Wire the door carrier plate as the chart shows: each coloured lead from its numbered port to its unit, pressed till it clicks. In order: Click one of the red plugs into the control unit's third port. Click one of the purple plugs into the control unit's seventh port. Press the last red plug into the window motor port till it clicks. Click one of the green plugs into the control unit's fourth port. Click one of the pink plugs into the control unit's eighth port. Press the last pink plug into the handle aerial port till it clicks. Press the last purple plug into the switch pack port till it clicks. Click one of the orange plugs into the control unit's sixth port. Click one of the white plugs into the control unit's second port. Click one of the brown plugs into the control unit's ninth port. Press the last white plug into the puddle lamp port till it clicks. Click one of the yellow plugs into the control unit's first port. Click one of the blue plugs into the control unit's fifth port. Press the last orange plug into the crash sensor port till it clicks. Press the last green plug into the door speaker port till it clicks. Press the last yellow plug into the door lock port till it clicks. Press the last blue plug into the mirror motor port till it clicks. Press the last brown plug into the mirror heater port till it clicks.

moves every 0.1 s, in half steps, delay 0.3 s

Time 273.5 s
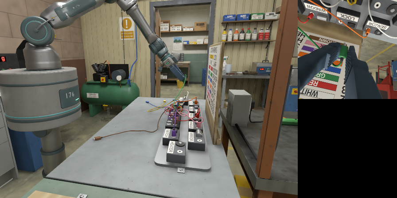C515 R552545517563575481528501596015e452426506

R492558521508494493500
R492546514508494496500
R493532510
R495520504504498498500
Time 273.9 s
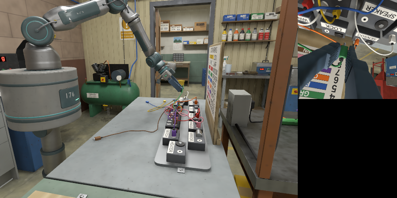C515 R551561524568572487522497597015e456437510

R496508502
hold
hold
hold
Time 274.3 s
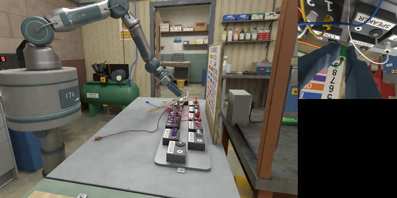C515 R550567525570571490520493598015e457441511

R497498500
R498502503
R498504506
R497504508
R497504508
